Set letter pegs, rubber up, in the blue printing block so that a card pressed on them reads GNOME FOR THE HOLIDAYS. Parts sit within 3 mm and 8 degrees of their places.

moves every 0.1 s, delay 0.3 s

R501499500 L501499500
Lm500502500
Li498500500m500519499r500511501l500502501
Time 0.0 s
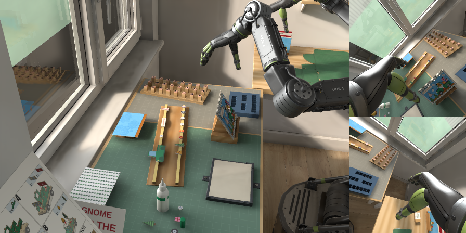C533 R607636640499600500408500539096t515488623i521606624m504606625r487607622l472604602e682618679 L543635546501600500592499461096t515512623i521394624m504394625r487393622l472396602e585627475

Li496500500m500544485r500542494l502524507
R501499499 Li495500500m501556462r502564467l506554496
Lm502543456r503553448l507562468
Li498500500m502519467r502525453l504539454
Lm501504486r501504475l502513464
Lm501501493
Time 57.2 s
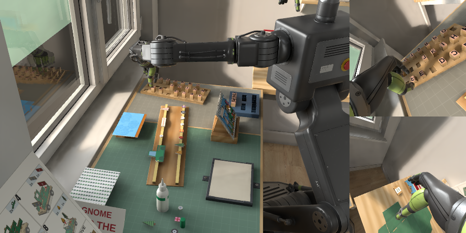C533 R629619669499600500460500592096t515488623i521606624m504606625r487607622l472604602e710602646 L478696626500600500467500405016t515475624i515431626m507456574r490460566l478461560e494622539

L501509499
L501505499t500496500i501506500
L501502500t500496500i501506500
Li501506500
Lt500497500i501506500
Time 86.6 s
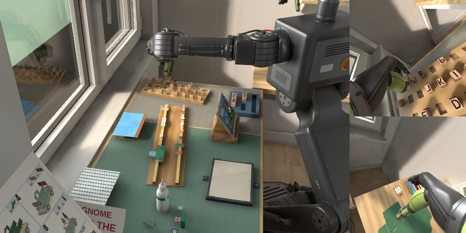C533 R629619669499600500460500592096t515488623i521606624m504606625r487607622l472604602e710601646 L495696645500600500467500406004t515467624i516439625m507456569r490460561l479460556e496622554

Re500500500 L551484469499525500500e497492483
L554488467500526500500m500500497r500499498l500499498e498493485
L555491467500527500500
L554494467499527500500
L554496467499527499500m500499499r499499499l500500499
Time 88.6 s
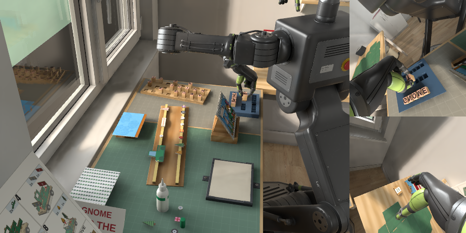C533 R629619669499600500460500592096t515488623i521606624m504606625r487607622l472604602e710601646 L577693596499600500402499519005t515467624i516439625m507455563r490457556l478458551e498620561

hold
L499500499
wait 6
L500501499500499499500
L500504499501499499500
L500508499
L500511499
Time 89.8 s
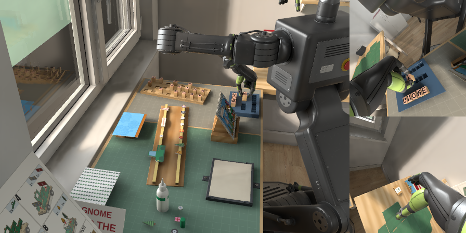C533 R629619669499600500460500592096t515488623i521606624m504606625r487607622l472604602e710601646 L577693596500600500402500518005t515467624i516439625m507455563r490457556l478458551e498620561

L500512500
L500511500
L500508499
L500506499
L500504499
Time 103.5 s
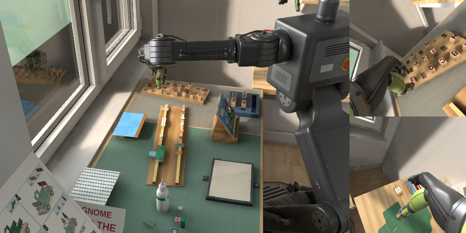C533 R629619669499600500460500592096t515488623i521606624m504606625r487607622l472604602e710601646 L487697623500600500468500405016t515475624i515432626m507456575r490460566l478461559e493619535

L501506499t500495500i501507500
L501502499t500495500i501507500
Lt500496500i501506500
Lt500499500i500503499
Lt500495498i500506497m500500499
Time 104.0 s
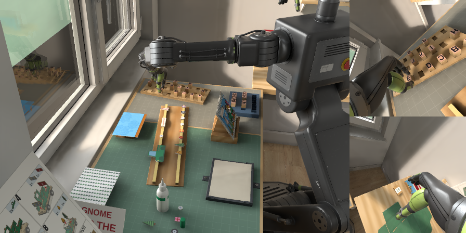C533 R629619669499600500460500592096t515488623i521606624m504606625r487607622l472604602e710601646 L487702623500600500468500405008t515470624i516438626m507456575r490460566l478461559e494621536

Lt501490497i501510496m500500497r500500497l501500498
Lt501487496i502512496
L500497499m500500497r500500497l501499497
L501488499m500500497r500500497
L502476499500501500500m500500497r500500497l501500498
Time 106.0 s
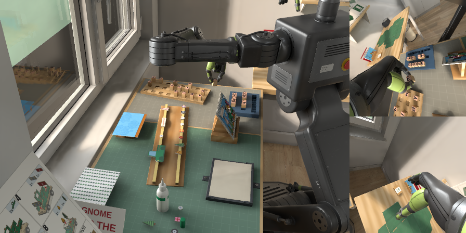C533 R629619669499600500460500592096t515488623i521606624m504606625r487607622l472604602e710601646 L548677598499600500404499474006t515469624i516441625m507455563r490458556l478458551e494615527

L543531482500520500500e505512547
L526531488500512499500
L510525495500505499500
L502514498
hold
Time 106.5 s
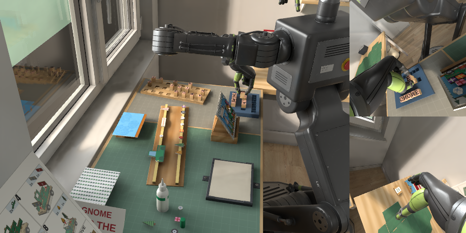C533 R629619669499600500460500592096t515488623i521606624m504606625r487607622l472604602e710601646 L574687587499600500401499517006t515469624i516441625m507455563r490457556l478458551e495616549

hold
hold
hold
hold
L500500499
L499500499
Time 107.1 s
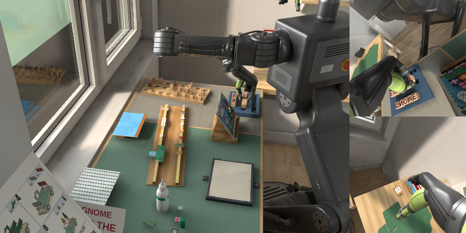C533 R629619669499600500460500592096t515488623i521606624m504606625r487607622l472604602e710601646 L576692586500600500402500519006t515469624i516441625m507455563r490457556l478458551e496620553

hold
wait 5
L501502499500499500500
L501505499500498500500
L500509499
L500512500
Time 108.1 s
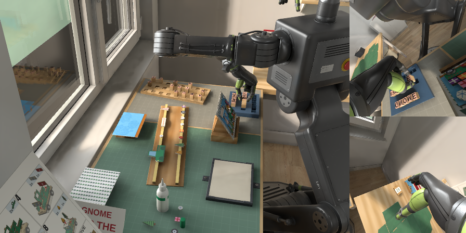C533 R629619669499600500460500592096t515488623i521606624m504606625r487607622l472604602e710601646 L575693586500600500402500518006t515469624i516441625m507455563r490457556l478458551e496620552

L500512499
L500511499
L500508499
L500506499
L500503499
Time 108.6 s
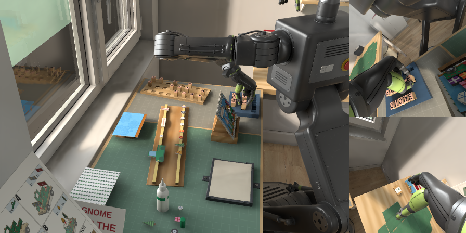C533 R629619669499600500460500592096t515488623i521606624m504606625r487607622l472604602e710601646 L575699586500600500401500517006t515469624i516441625m507455563r490457556l478458551e496623553

L500501499
hold
hold
L501500500t501491498i501508498
Lt500497499i500503499
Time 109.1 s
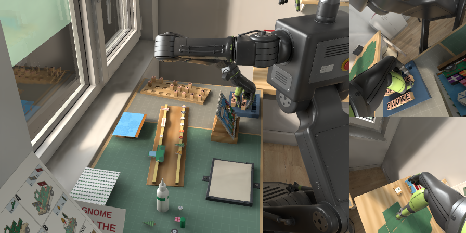C533 R629619669499600500460500592096t515488623i521606624m504606625r487607622l472604602e710601646 L575701586500600500401500517006t515469624i516441625m507455563r490457556l478458551e496624554

L500498499t500501500i500499500
L500495499t500503500i500497500
L500487499t500505500i500495500
L499479501500498500500t500506500i499492500m500502503r500502503l501502502e497488494
L492474506500492500500t500502500i499495500m500501504r500501503l500501503e495483486
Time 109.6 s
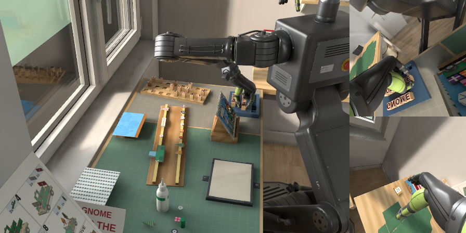C533 R629619669499600500460500592096t515488623i521606624m504606625r487607622l472604602e710601646 L575701586500600500401500517008t515470624i516439626m507455563r490457556l478458551e496624554

L485472511500486500500m499501507r500502507l501502506
L479478516500479500500m499500504r500501503
L475486519500475500500r500503504l500501502
L472493521500473500500m500500502r500501503l500500502
L471497523501471500500i500499500r500500504
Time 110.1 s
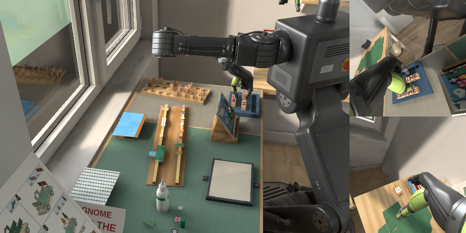C533 R629619669499600500460500592096t515488623i521606624m504606625r487607622l472604602e710602646 L571689590500600500400500501015t515474624i515432626m506456568r490459561l478460555e495618548

L472499523501471500500m500500502r500500502
L472499523500472500500m500500502r500500502l500500502e500497487
L471499523500472500500m500500502r500500501e500496491
L471500522500472500500t500501500m500500502
L472501522500471500500m500500502l501500500
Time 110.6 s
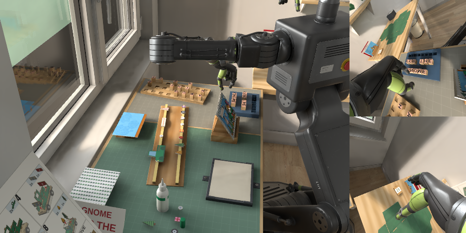C533 R629619669499600500460500592096t515488623i521606624m504606625r487607622l472604602e710601646 L555687602500600500413500450015t515474624i515431626m506457571r490460565l478460558e493617534

L473502522501471501500m500500502
L474509521501473501500
L478515518500477500500
L486519511500485500500
L494518504501494500500
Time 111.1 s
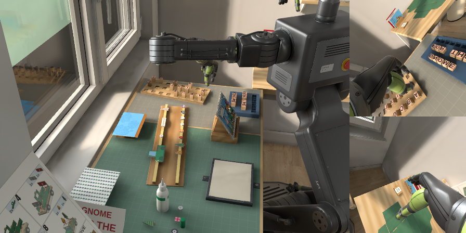C533 R629619669499600500460500592096t515488623i521606624m504606625r487607622l472604602e710601646 L539688615500600500451500413016t515475624i515431626m506457573r490460566l479461559e493616531

L499511500
L501503499500499500500
hold
hold
hold
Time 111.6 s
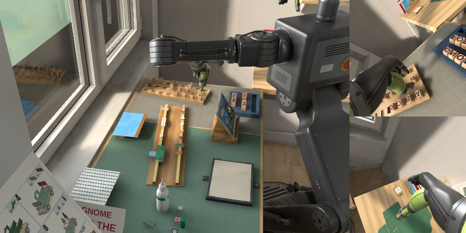C533 R629619669499600500460500592096t515488623i521606624m504606625r487607622l472604602e710601646 L534697619500600500468500405016t515475624i515431626m506457574r490460566l479461559e493620534

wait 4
L500502499500501500500
L500505499
L500509499
L501512499t500495500i500507499e500501506
L501510499
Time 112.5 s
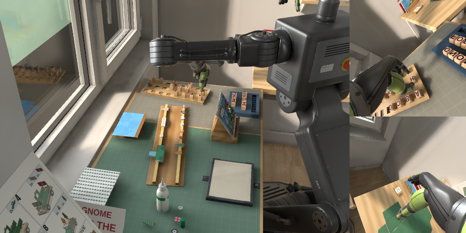C533 R629619669499600500460500592096t515488623i521606624m504606625r487607622l472604602e710601646 L534697619500600500468500405016t515475624i515431626m506457574r490460566l479461559e493620534

L500505500i500506500
L500502500t500496500i500504500
Lt500496500i500504500
Li501506500
Lt500498499i500503499
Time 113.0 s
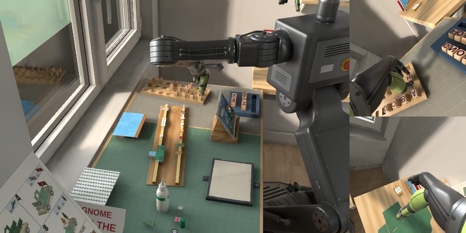C533 R629619669499600500460500592096t515488623i521606624m504606625r487607622l472604602e710601646 L534702619500600500468500405008t515470624i515437625m506457574r490460566l479461559e493621536

Lt500494498i501507498m500500499r500500498l500500499
Lt501489497i502510496m500500497r500500497l500500497
L501498499i502510496
L501489499t501488497i502511497m500500497r500500497
L501479499500501500500i501511497m500500497r500500497l501499498
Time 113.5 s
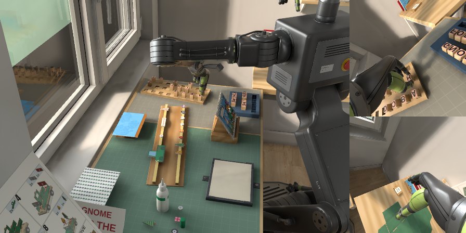C533 R629619669499600500460500592096t515488623i521606624m504606625r487607622l472604602e710601646 L534702619500600500468500405006t515469624i516440626m506457574r490460565l479461559e493621536

L506471499500504501500m500500497l501499498
L513467498500509501500m500500497r500500497l501499498
L525473497500517500500m500500497r500500497l500500498
L536482497500525500500
L541488497500529500500m500500497r500499497l500500498
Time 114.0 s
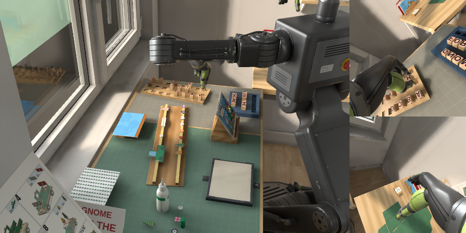C533 R629619669499600500460500592096t515488623i521606624m504606625r487607622l472604602e710601646 L535693619499600500463500407005t515468624i516440626m506456569r490460561l479460555e493618534

L542491497500530500500
L543494496500530500500e505495534
L544495496499530500500m500499498r500499499l500499499
L543495496500530500500
L543497496500530500500
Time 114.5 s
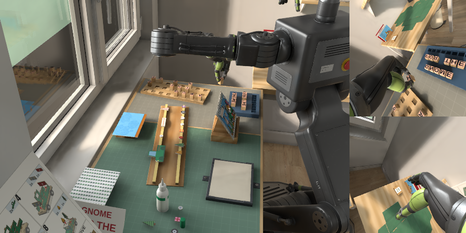C533 R629619669499600500460500592096t515488623i521606624m504606625r487607622l472604602e710601646 L555685617500600500424500435005t515468624i516440626m507456565r490459557l479459552e494615543

L543499496500530500500t502489497r499499499
L542501496500530500500
L540507496500528500500e524509544
L536514496500525500500e525510540
L523520497500517500500
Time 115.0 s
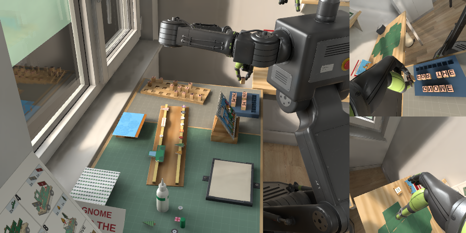C533 R629619669499600500460500592096t515488623i521606624m504606625r487607622l472604602e710601646 L579684616499600500401499487005t515468624i516440626m507455563r490458556l478458551e500615566

L509520498500507500500
L501512498
L499503499
hold
hold
